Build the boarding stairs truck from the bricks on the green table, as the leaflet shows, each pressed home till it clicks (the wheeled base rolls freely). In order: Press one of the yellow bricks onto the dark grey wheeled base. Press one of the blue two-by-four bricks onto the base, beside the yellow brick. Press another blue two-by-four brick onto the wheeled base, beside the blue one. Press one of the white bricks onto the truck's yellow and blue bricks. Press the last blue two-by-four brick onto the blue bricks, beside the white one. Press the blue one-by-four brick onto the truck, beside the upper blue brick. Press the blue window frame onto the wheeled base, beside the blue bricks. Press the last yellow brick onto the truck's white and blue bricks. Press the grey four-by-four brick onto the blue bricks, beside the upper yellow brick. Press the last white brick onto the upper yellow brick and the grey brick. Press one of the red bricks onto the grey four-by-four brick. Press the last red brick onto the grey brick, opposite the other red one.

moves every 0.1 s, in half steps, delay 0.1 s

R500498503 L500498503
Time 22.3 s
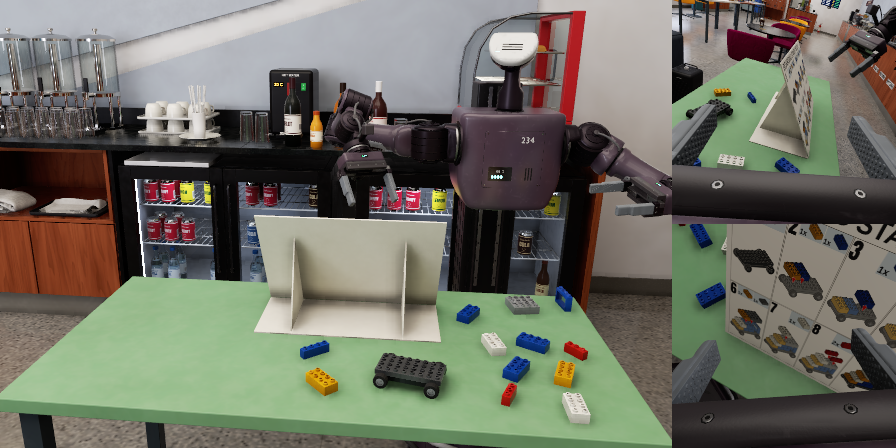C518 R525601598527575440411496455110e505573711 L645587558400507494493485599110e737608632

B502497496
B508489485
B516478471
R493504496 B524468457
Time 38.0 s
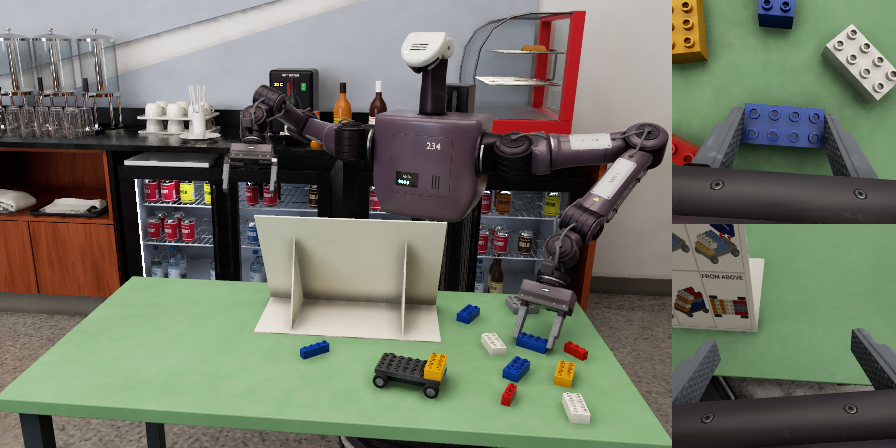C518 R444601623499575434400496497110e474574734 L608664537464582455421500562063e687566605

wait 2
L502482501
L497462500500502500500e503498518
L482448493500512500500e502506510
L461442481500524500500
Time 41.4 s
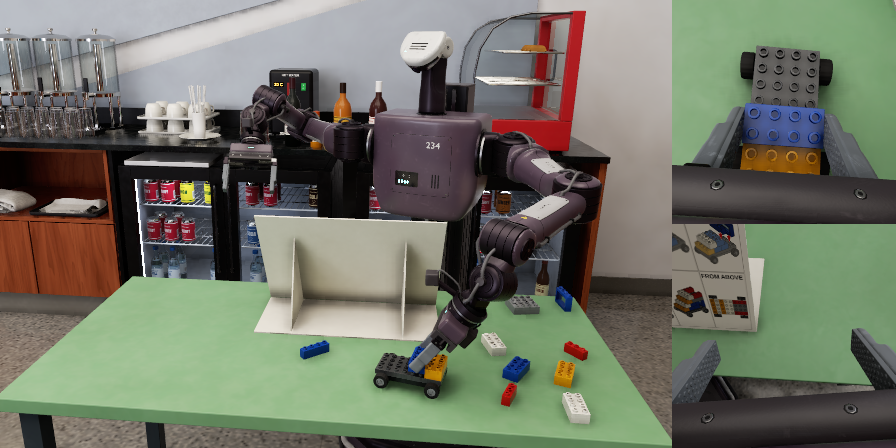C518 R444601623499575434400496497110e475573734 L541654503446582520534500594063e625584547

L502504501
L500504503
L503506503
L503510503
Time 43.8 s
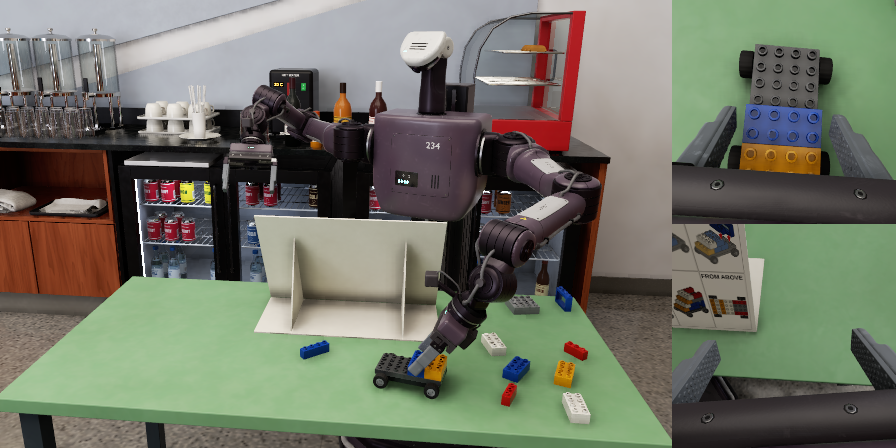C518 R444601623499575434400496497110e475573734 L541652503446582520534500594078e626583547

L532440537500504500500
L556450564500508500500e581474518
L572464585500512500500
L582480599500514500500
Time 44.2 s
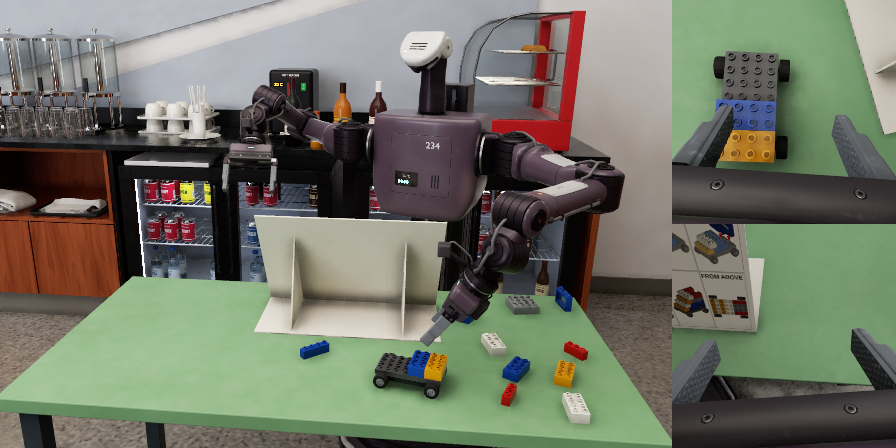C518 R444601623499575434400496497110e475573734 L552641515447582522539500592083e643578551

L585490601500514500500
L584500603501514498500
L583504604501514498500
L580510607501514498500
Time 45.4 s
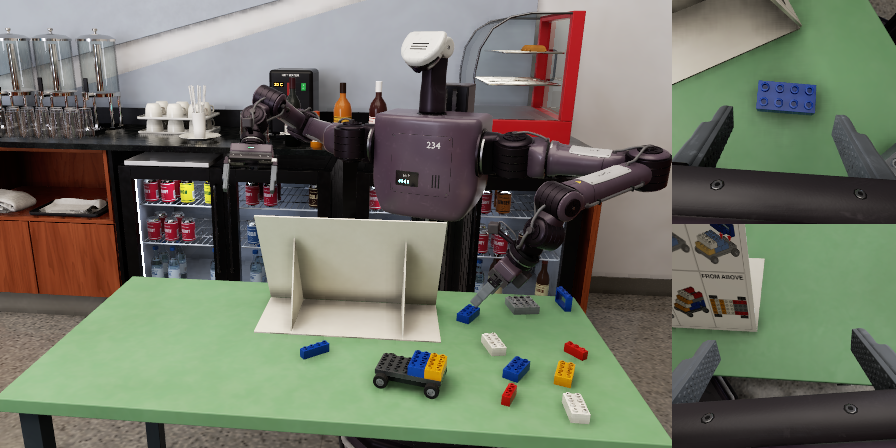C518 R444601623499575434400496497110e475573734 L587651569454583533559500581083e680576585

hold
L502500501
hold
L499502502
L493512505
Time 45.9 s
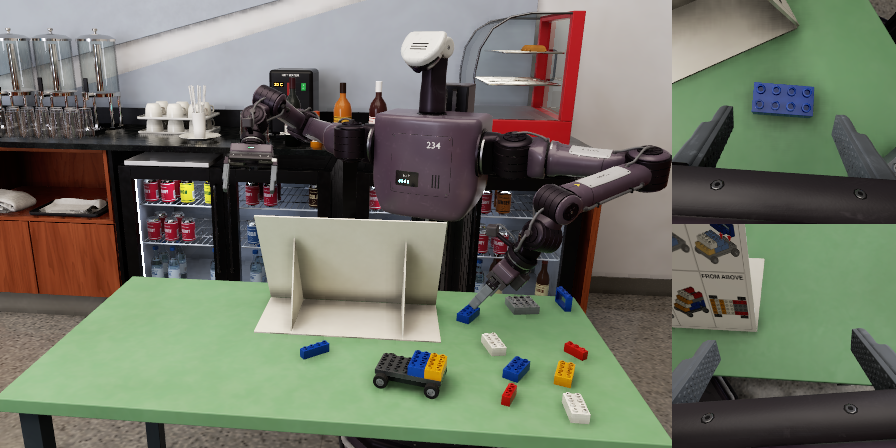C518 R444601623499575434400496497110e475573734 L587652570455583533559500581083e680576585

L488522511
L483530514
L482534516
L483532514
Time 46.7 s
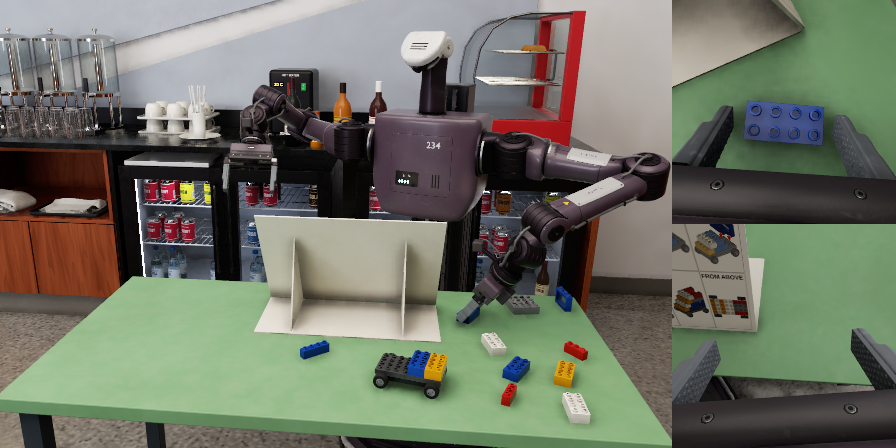C518 R444601623499575434400496497110e475573734 L581663574455583533559500581083e677579580

L499500502
hold
L500498500500500500469
hold
L502500501
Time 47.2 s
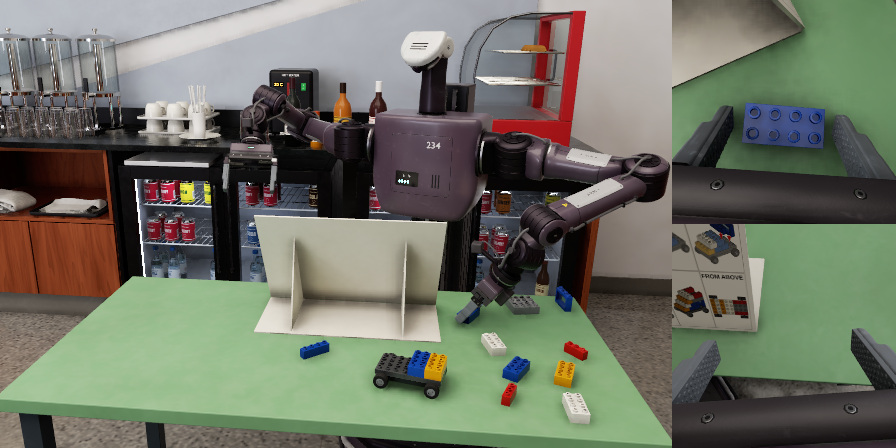C518 R444601623499575434400496497110e475573734 L580663574455583533559500581083e676580579

hold
hold
hold
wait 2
L502482501
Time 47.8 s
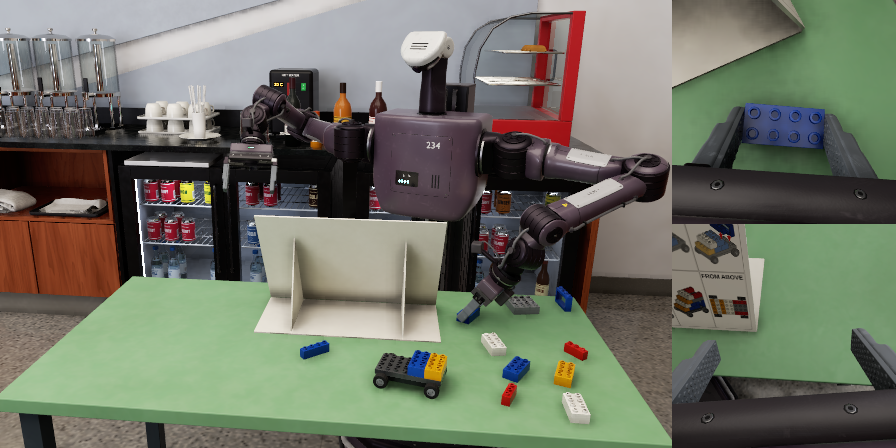C518 R444601623499575434400496497110e475573734 L580664574455583533559500581063e676580579

L501464498
L498450483500498500500
L495444459500496500500
L489442434500494500500
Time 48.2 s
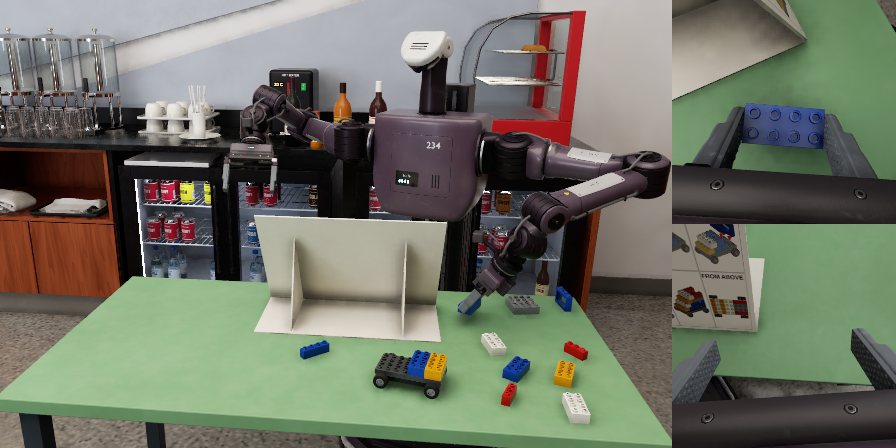C518 R444601623499575434400496497110e475573734 L580654570454583532557500582063e677578580

L483442414500492500500
L476448400500490500500
L468454394500488500500e455498448
L458462393500488500500e443496443
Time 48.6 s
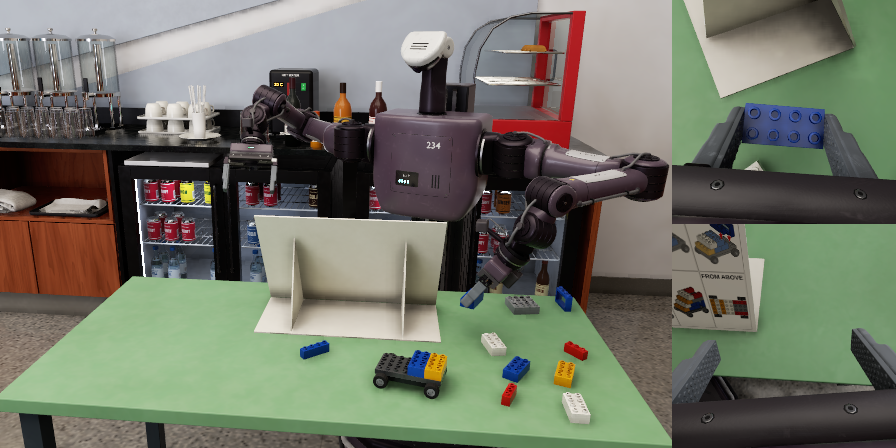C518 R444601623499575434400496497110e475573734 L575642549452582529551499586063e670578570

L449468396500490500500e431496439
L438478402498490499500
L427486406497488500500
L419496416499488502500e413490449
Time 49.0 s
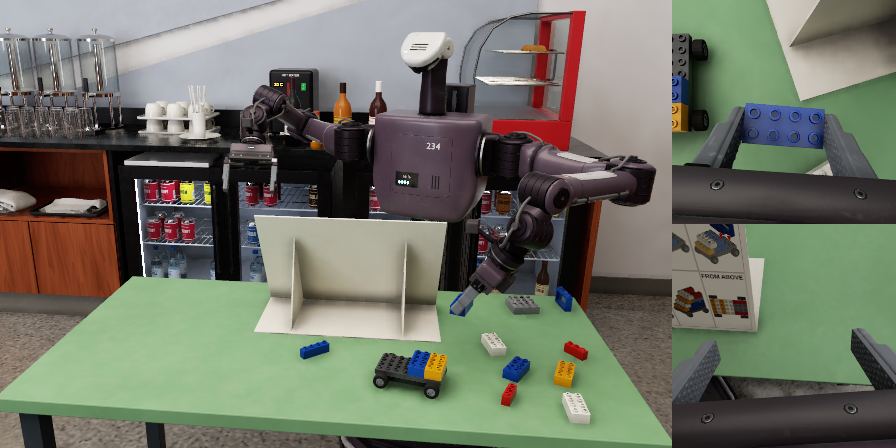C518 R444601623499575434400496497110e475574734 L561637526450583526544499590063e653578557

L416504426499488502500e412482456
L419510438497490500500e413490465
L427516450497492500500
L436522461497492500500
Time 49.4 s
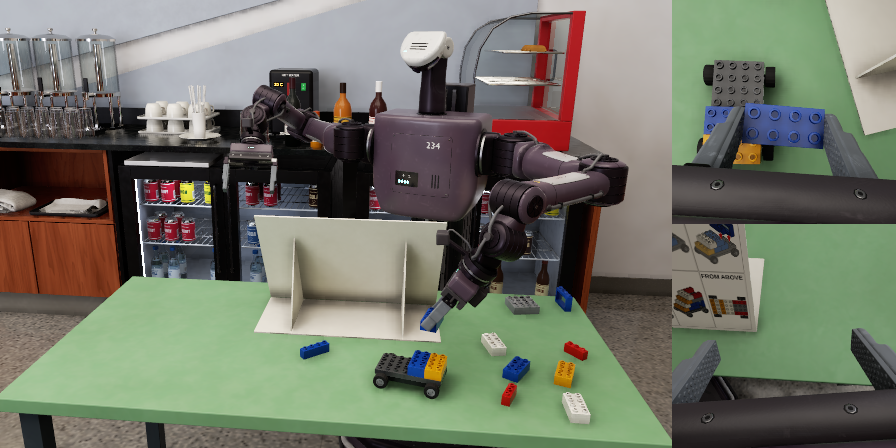C518 R444601623499575434400496497110e475573734 L546639513448582522538499592063e639575550

L446526468497492500500
L458528479
L471528484500498500500
L485524493500498500500
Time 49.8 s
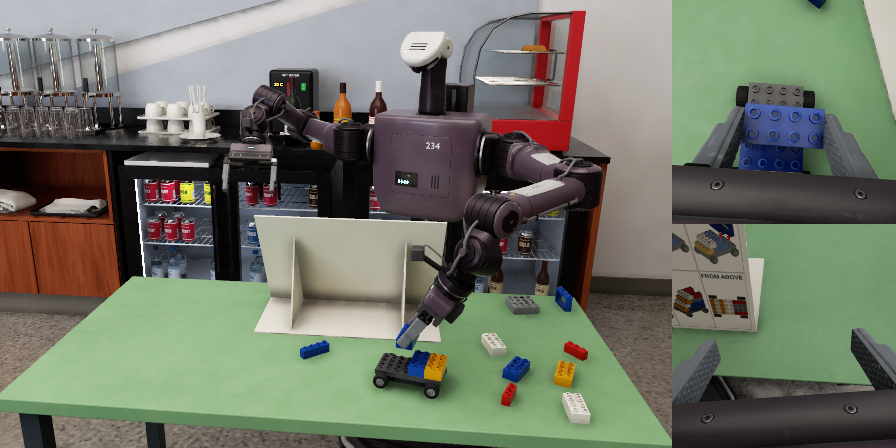C518 R444601623499575434400496497110e475573734 L534645506447583520534500594063e623578546

L494518498
L500510500
hold
hold
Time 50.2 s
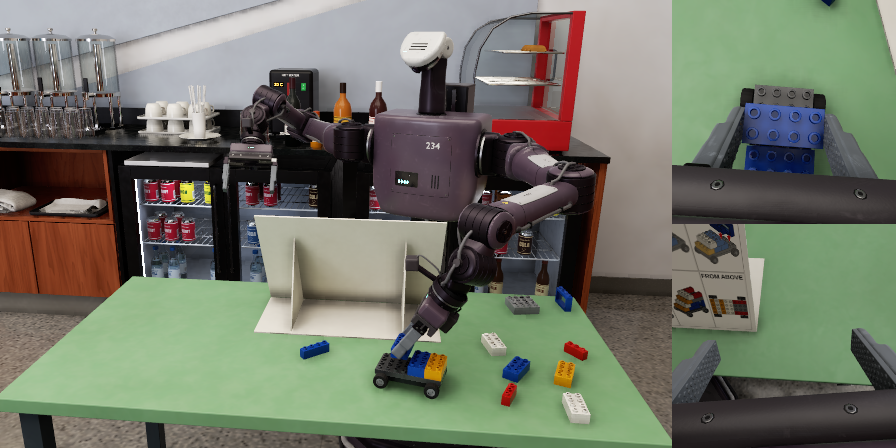C518 R444601623499575434400496497110e475573734 L533648505447583519534500594063e622579546

hold
L504504501
L504510501
L503516500
L502520501
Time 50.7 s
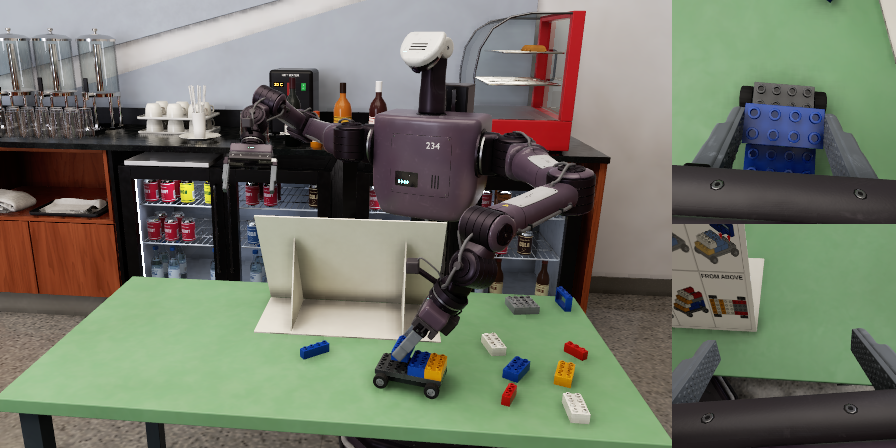C518 R444601623499575434400496497110e475573734 L533650505447583519534500594063e621580546

L504520501
L506516499
L504510501
L503506503
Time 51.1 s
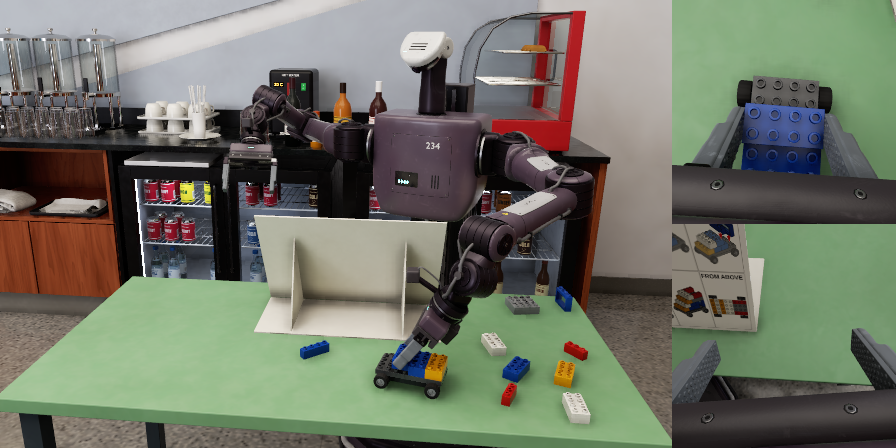C518 R444601623499575434400496497110e475573734 L533654505447583519534500594063e621581546

L502504501
L502504501
L502506501
L502510501
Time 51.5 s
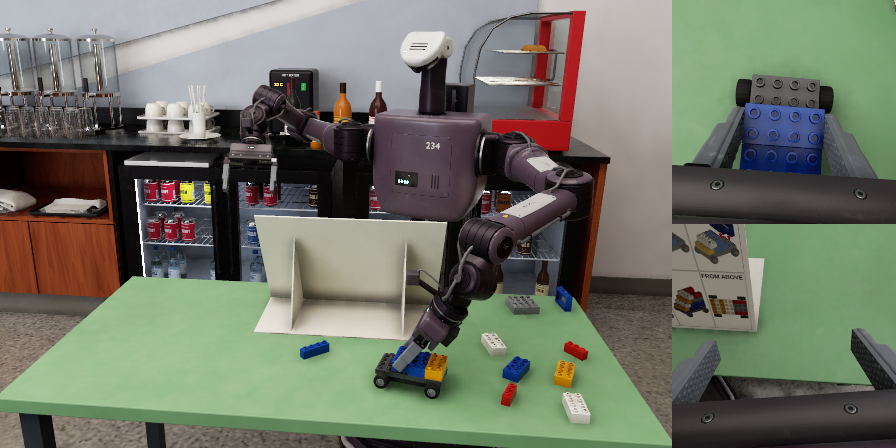C518 R444601624499575434400496497110e475573734 L533655505447583519534500594063e621582546

L504514501
L504518501500500497500
L506522499
L506526499
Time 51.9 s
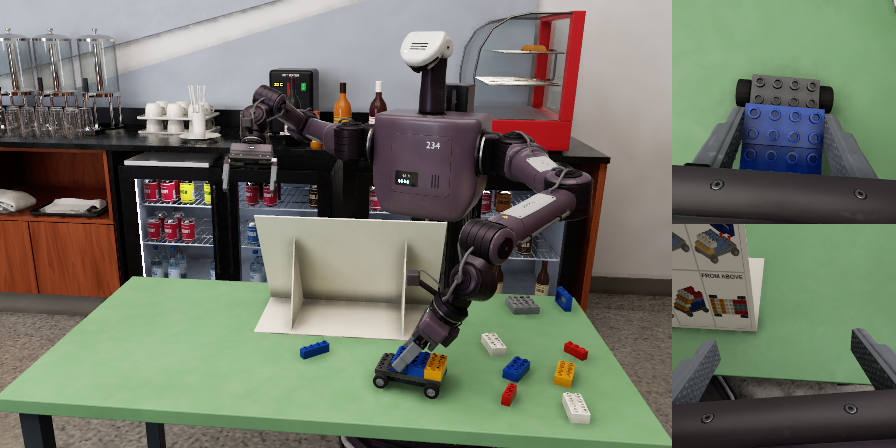C518 R444601624499575434400496497110e475573734 L533655505446582519534500594063e621582546

L507530501499500494500
L506530499
L507530501
hold
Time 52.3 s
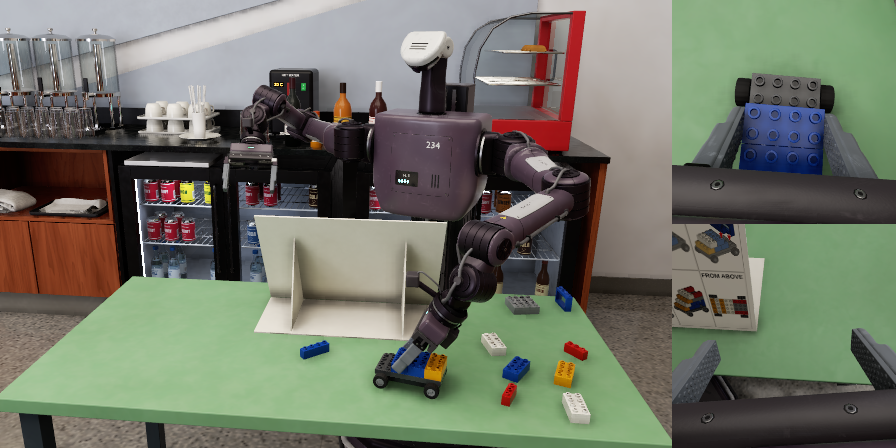C518 R444601624499575434400496497110e475573734 L533656505447583519534500594063e620582546

hold
hold
hold
hold
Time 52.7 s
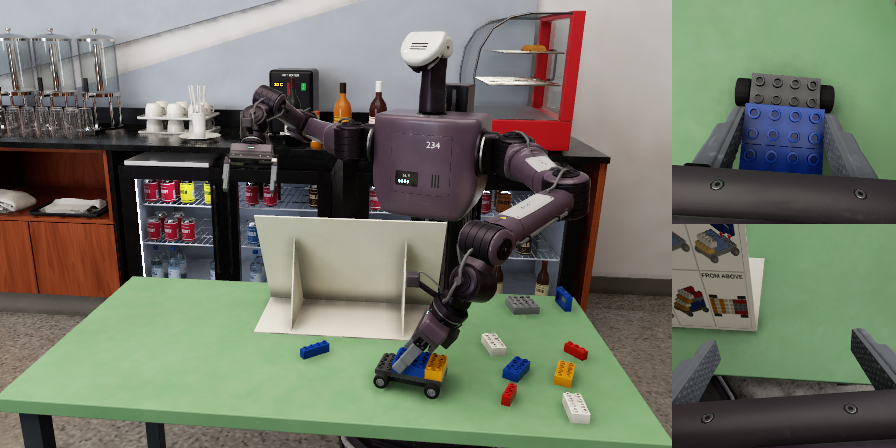C518 R444601624499575434400496497110e475573734 L533656505447583519534500594063e620582546

hold
hold
hold
hold
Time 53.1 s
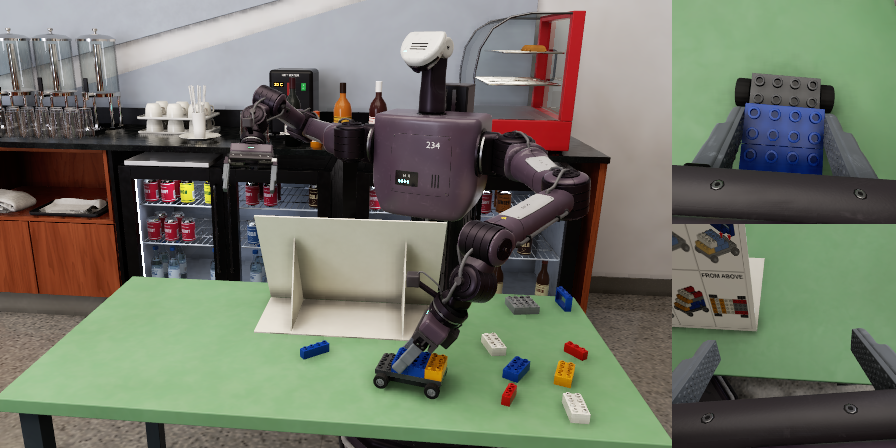C518 R444601624499575434400496497110e475573734 L533656505447582519534500594063e620582546

hold
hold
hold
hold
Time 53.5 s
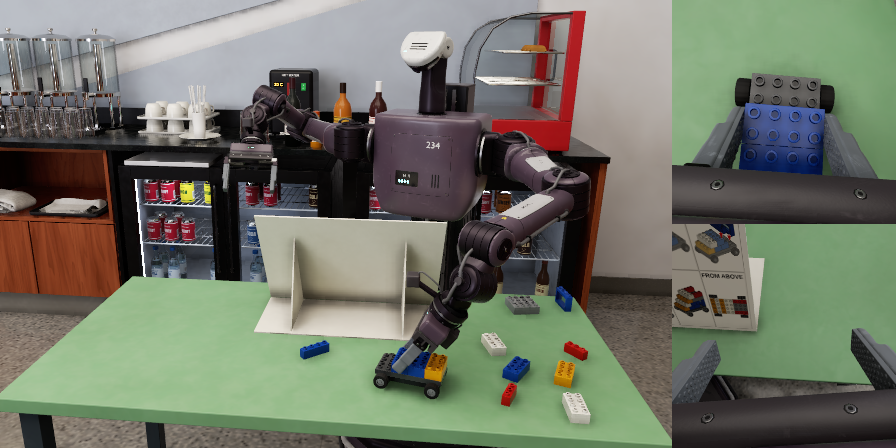C518 R444601624499575434400496497110e475573734 L533656505447582519534500594063e620582546

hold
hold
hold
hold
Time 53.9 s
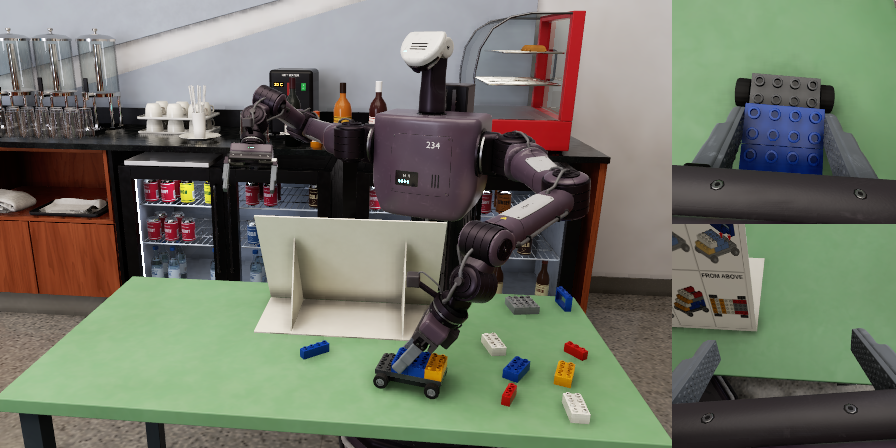C518 R444601624499575434400496497110e475573734 L533656505447582520534500594063e620582546

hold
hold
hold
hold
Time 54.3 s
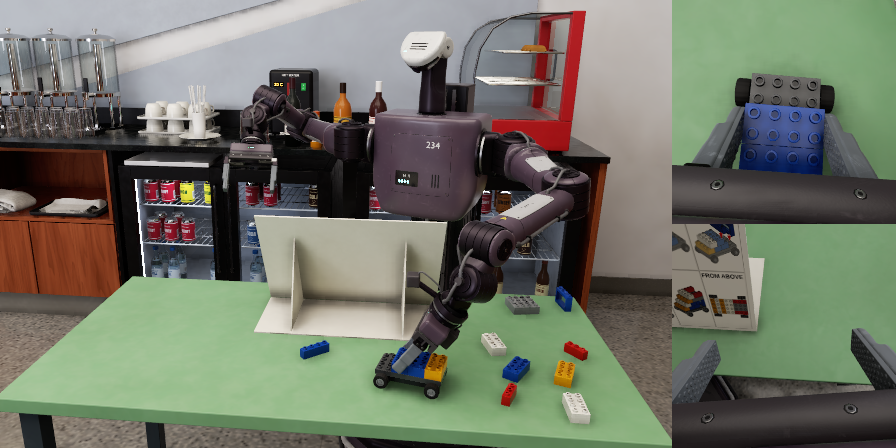C518 R444601624499575434400496497110e475573734 L533656505447582520534500594063e620582546

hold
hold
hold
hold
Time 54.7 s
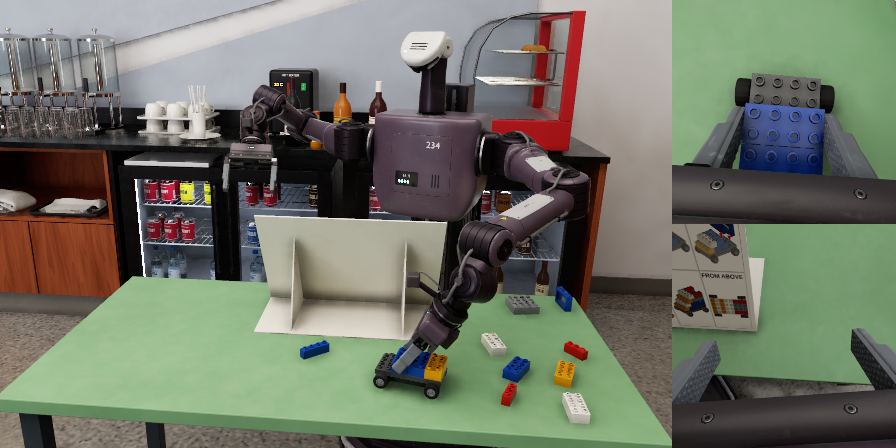C518 R444601624499575434400496497110e475573734 L533656505447582520534500594063e620582546

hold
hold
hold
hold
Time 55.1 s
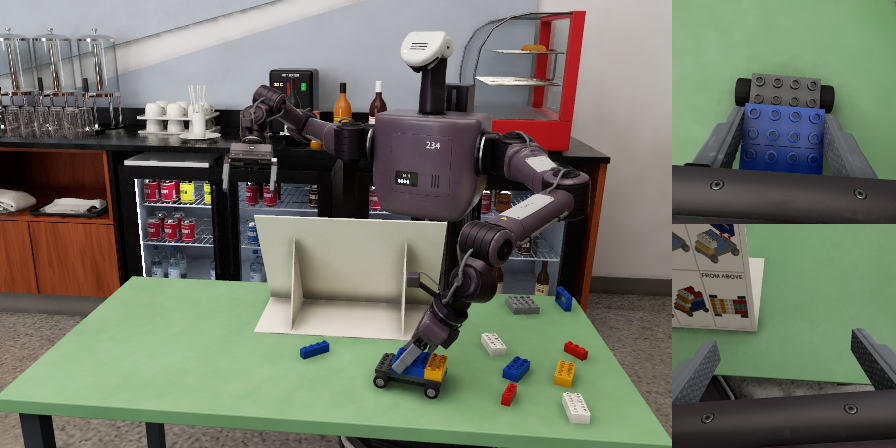C518 R444601624499575434400496497110e475573734 L533656505447582520534500594063e620582546

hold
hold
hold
L504514501500498497500
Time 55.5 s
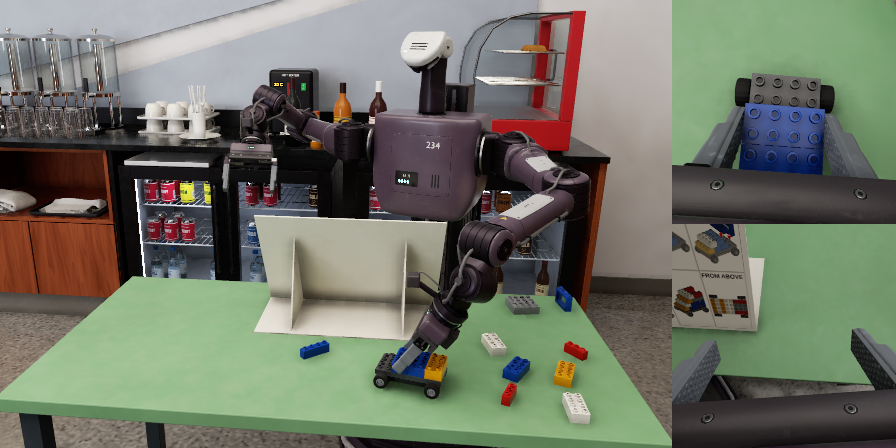C518 R444601624499575434400496497110e475573734 L533656505447582520534500594063e620582546

L503502503500498497515
L502498501
L503498503500500500500
hold
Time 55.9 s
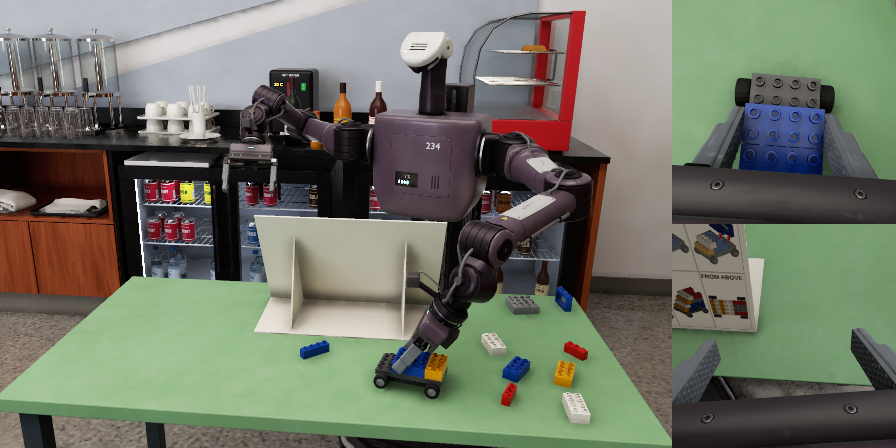C518 R444601623499575434400496497110e475573734 L533656505447582520534499594070e621582546

hold
L502498501
L502496501
L502482501
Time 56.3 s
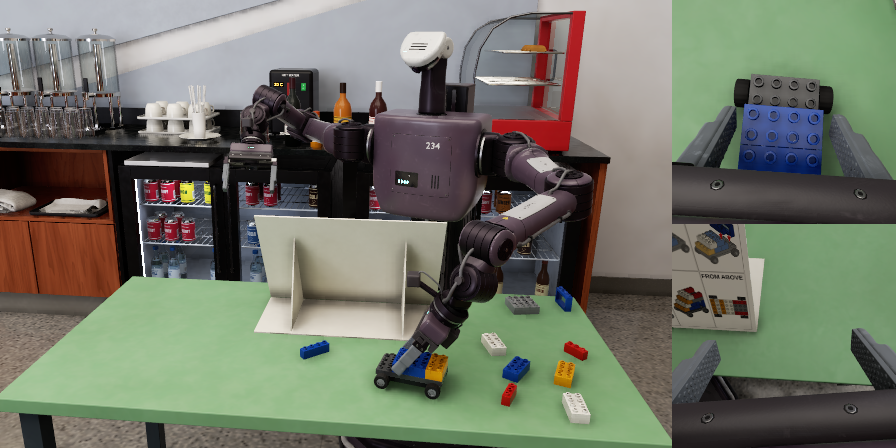C518 R444601623499575434400496497110e475573734 L533655505447582520534499594078e621582546

L506464499500498500473
L518450500500488500500
L535448498500478500500
L556456494500466500500
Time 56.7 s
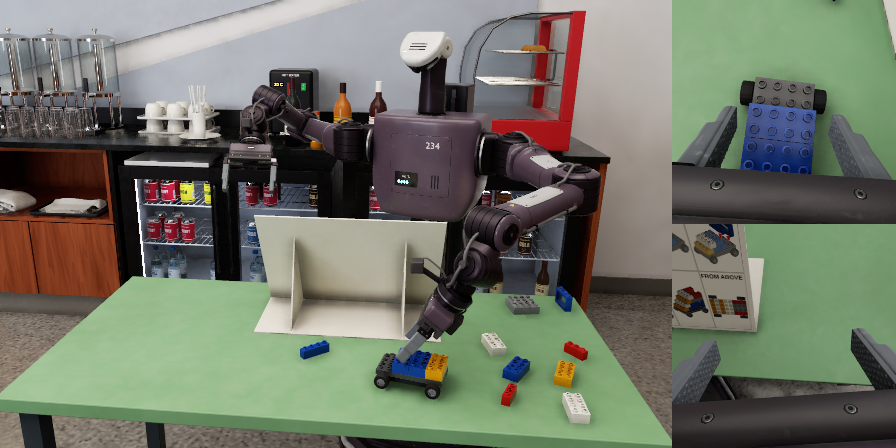C518 R444601623499575434400496497110e475573734 L537646505446583515525500597062e629579547

L570468490500454503500
L579480489500448503500
L581486489500448503500
L580490488500448503500
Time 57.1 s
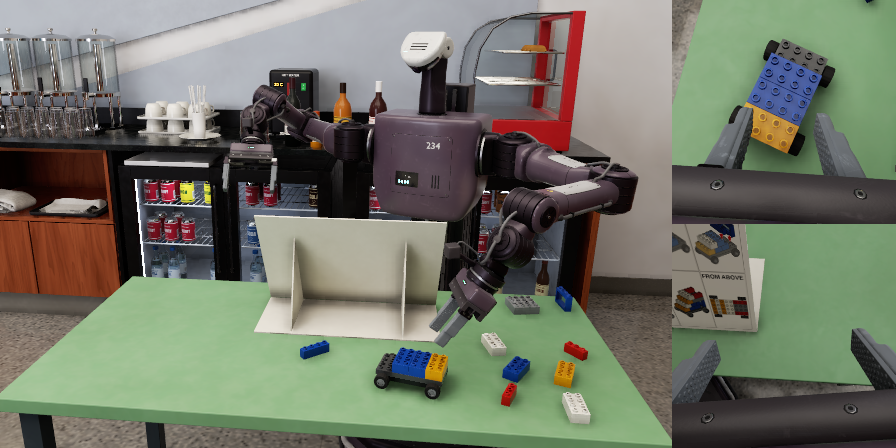C518 R444601623499575434400496497110e475573734 L551641503443582496493500600051e645580552

L581494486500448503500
L581498486499448502500
L581500486499448502500
L581504486500448500500
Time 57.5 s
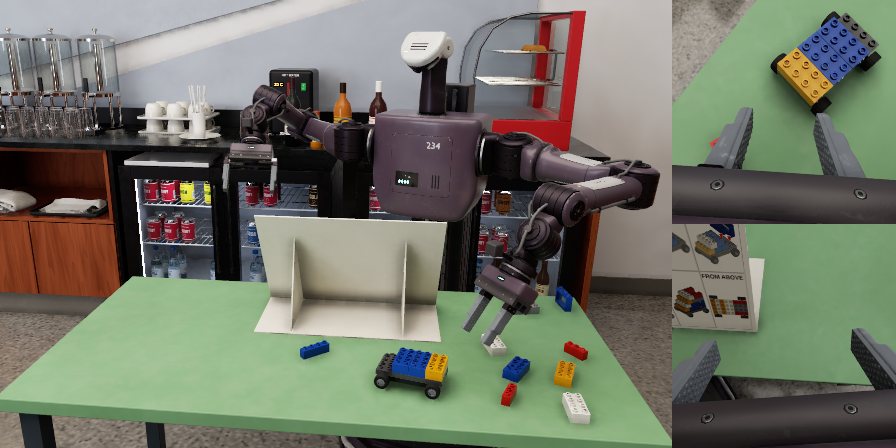C518 R444601623499575434400496497110e475573734 L569640500448581474455500589051e662581563

L581506484500448500500
L579508482499446502500
L579510482499446502500
L579512482499448502500
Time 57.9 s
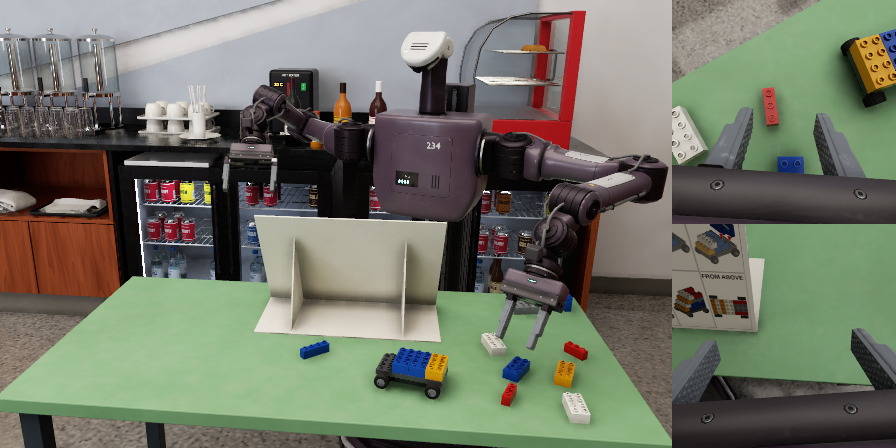C518 R444601623499575434400496497110e475573734 L589642496464580453420499560051e673579574

L576514480497448500500
L569520479498452499500
L562522478500456500500
L552524478499462502500
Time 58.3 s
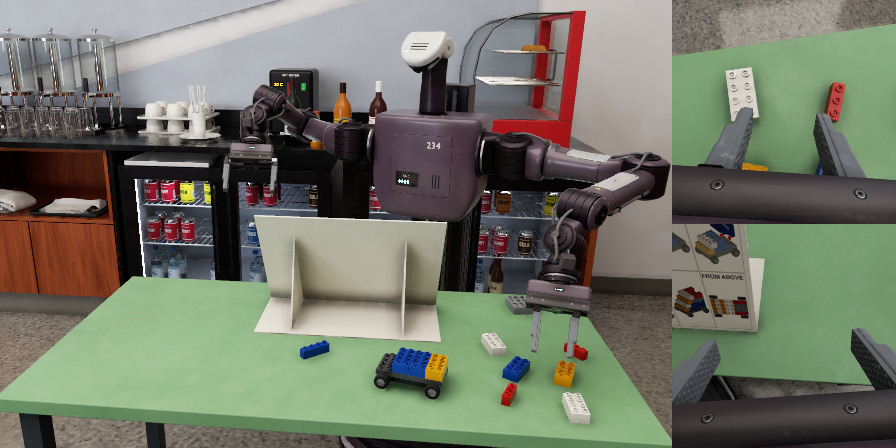C518 R444601623499575434400496497110e475573734 L604646491483580442404500527051e675579577

L539524478497472500500
L524524481498482499500
L512522482
L506512489500498500500
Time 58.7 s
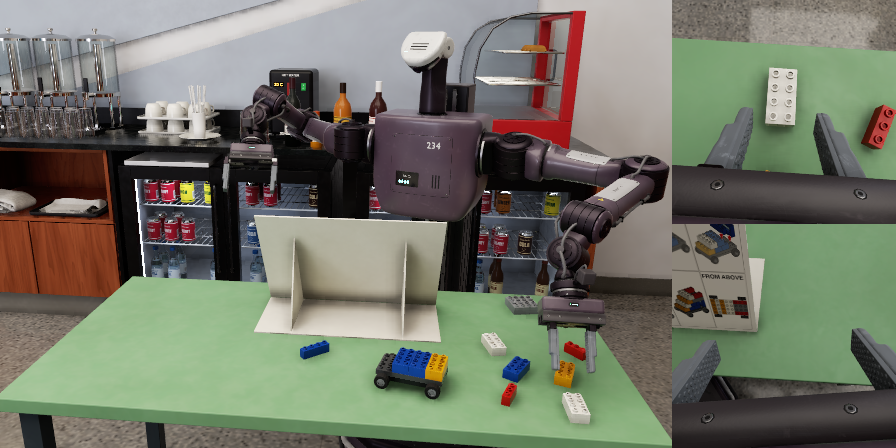C518 R444601623499575434400496497110e475573734 L610651487492579440401500513051e674580575

hold
hold
hold
hold
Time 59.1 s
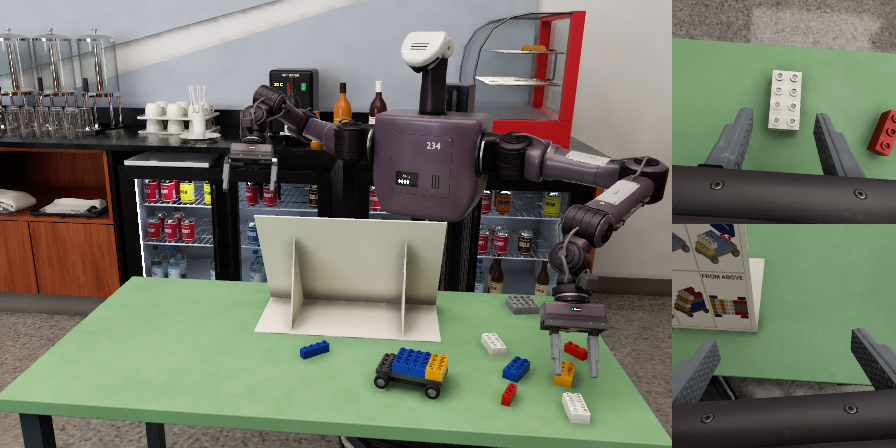C518 R444601623499575434400496497110e475573734 L610652486492579440401500512051e673581575

L499498502
hold
L499498502
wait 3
L498510493498498499500
L497524485
L498532477
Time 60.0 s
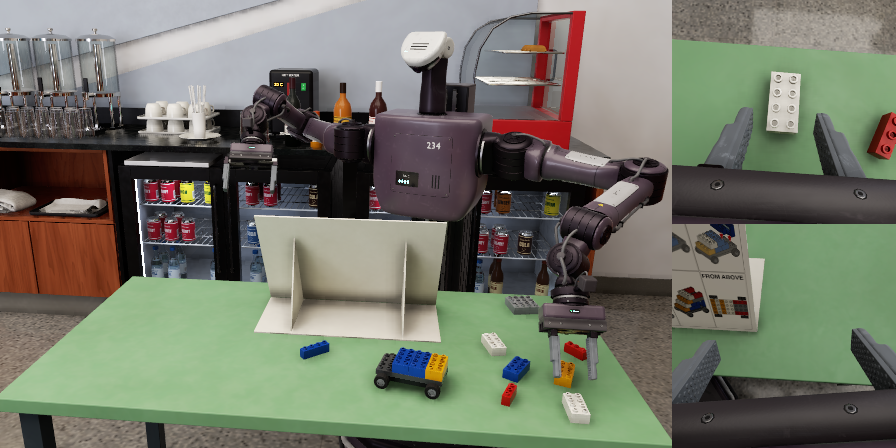C518 R444601623499575434400496497110e475573734 L610655484493579439401500511051e672582573

L498532475e482506480
L498528477
L497522482
L499518489
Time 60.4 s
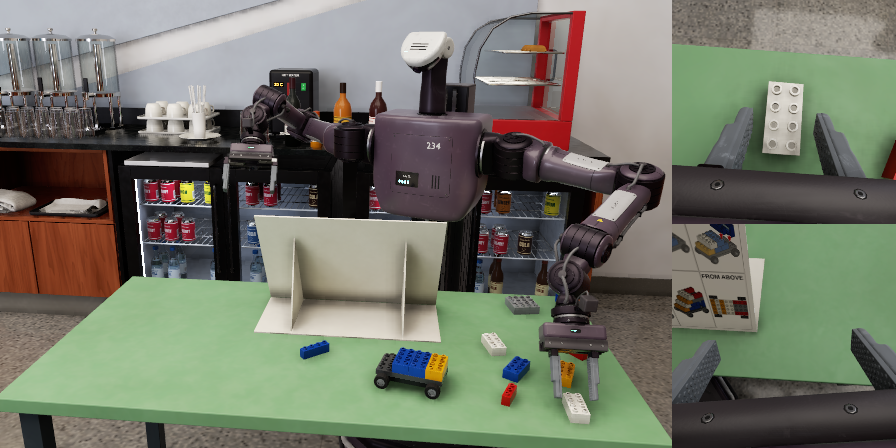C518 R444601623499575434400496497110e475573734 L609661479493579439401500511051e668583570

L499510492
L501504496
hold
hold
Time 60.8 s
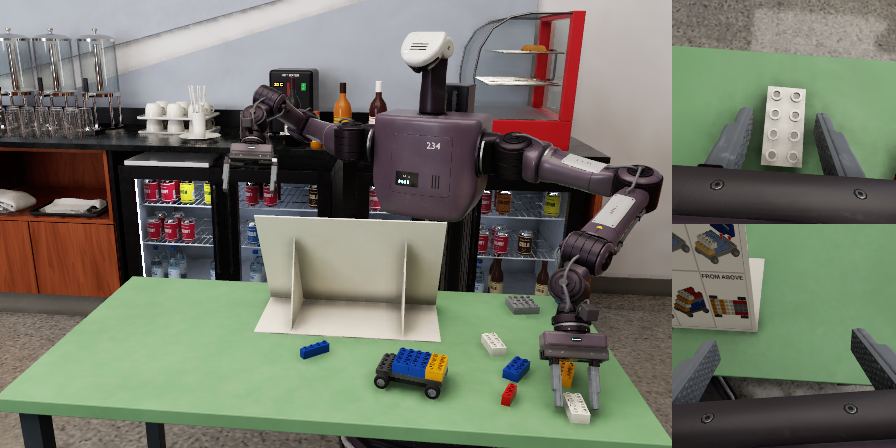C518 R444601623499575434400496497110e475573734 L609663478493579439401500511051e668584569

L500498503500500500469
hold
hold
hold
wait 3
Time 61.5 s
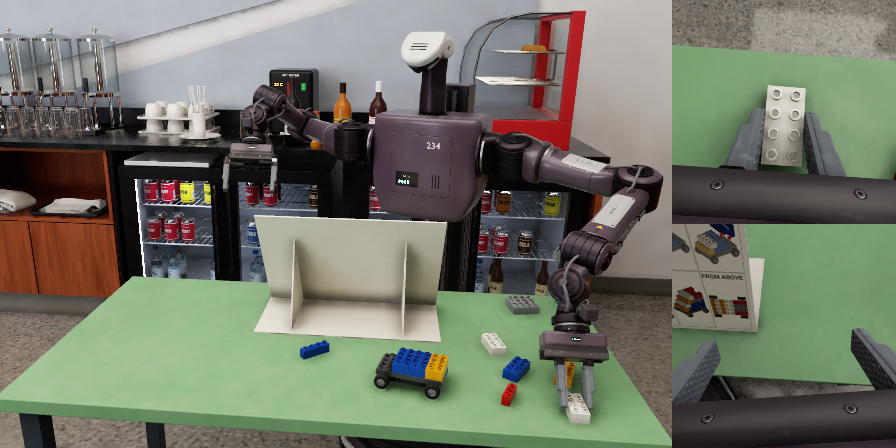C518 R444601623499575434400496497110e475573734 L609663478493579439401500511031e668584569

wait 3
L500482503
L497462503
L482446509500502500500
L459440518500506500500
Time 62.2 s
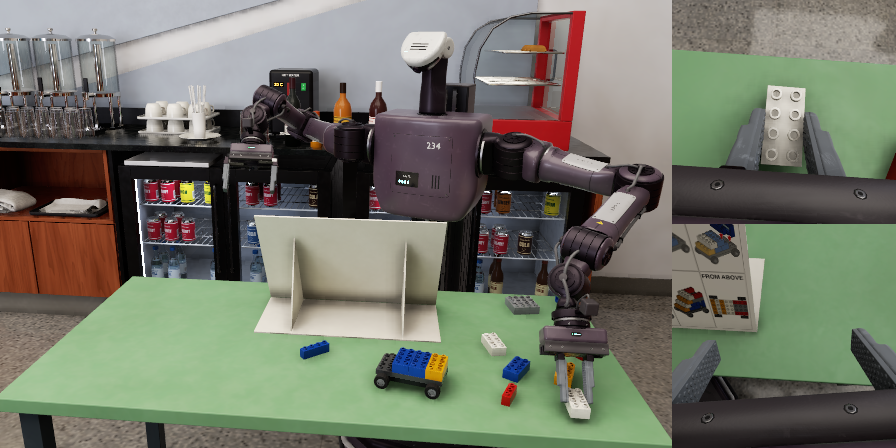C518 R445601623499575434400496497110e475573734 L608658478493579439401500512030e668583569

L430438528500508500500
L408444536500510500500
L393452542500510500500
L388462545500510500500
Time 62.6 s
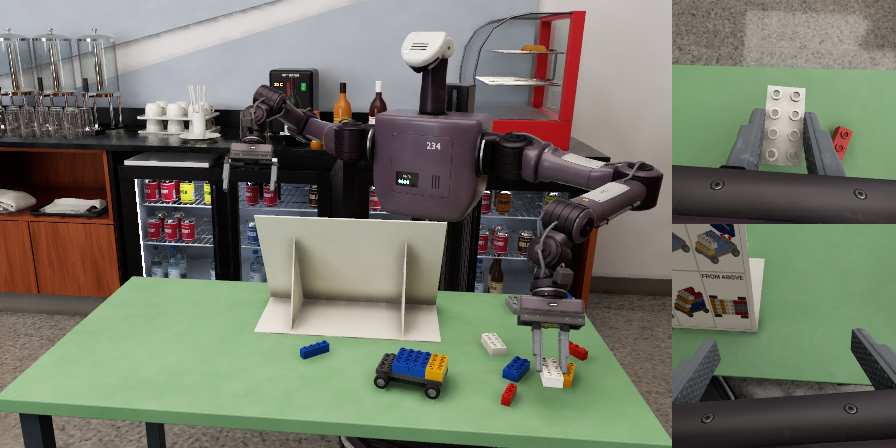C518 R444601623499575434400496497110e475573734 L592645484489579440402500518030e662582563

L387472547500512500500
L389480544500512500500e430498456
L396490541502510501500
L407498538500510500500
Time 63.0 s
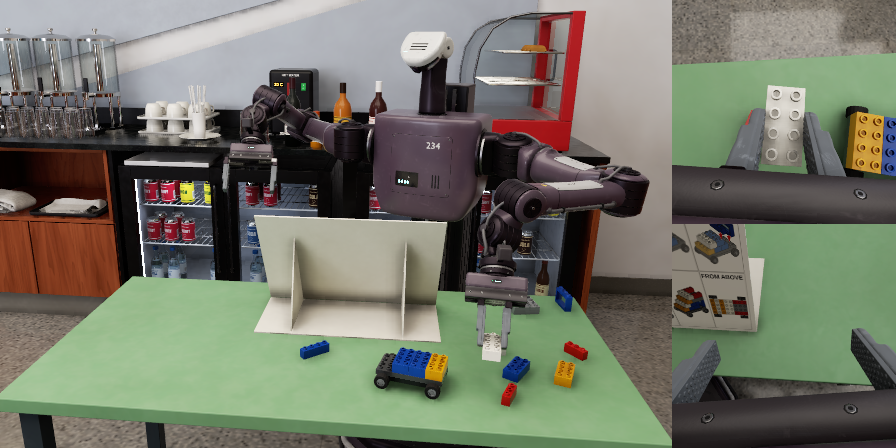C518 R444601623499575434400496497110e475573734 L567640493484579441404500527030e648583554

L422508535500508500500
L435514529500506500500
L451522522500506500500
L467526515
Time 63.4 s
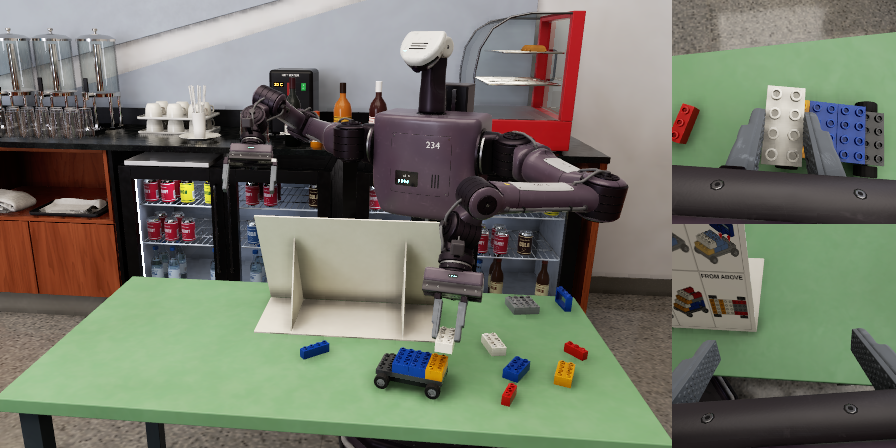C518 R444601623499575434400496497110e475573734 L550642500481579442405500532030e637585550

L482524509
L493518505502502501500
L499510502
hold
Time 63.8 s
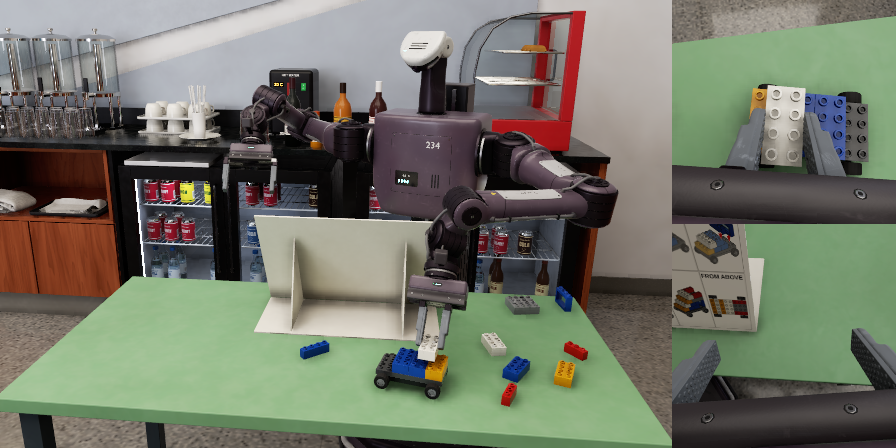C518 R444601623499575434400496497110e475573734 L546647501480579443406500533030e635587549

hold
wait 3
L504498501
hold
hold
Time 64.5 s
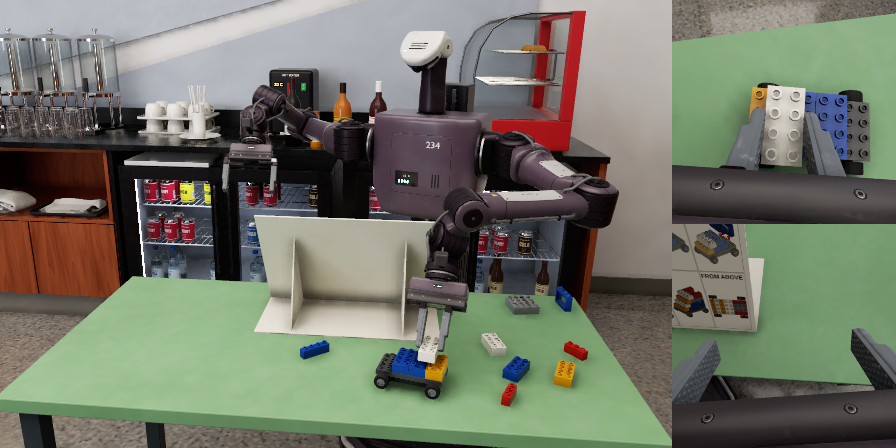C518 R444601623499575434400496497110e475573734 L546647501480579443406500534030e635587549

hold
L499500494
L497502487497500500500
L499504492
L501506498
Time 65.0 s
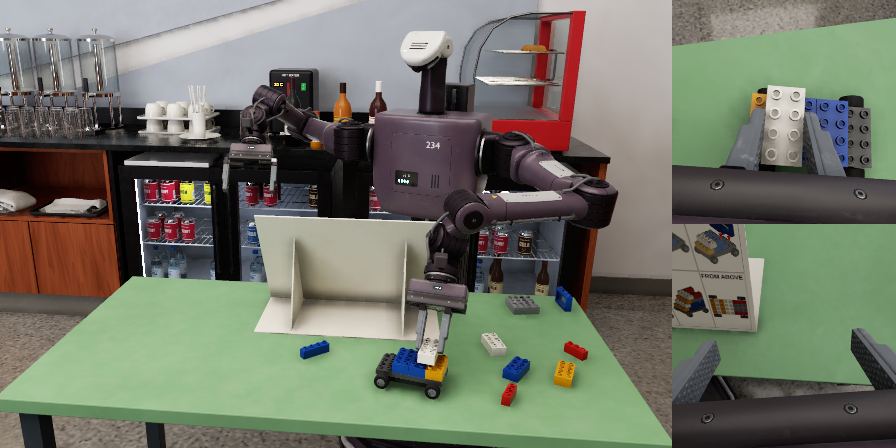C518 R444601623499575434400496497110e475573734 L546648499480579442406500534030e634587549

L502504501
L502504501
L502504501
L503504500
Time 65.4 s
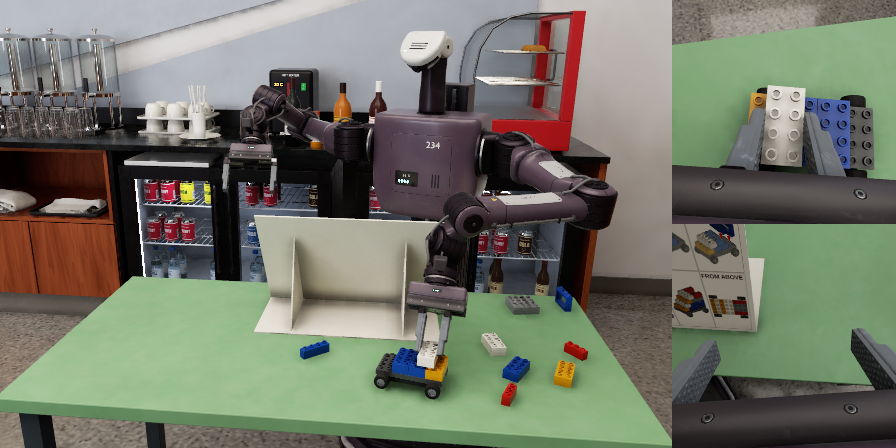C518 R444601623499575434400496497110e475573734 L546649499480579442406500534030e635588549

L504506501
L504510501
L503514503501500498500
L503518503504500498500
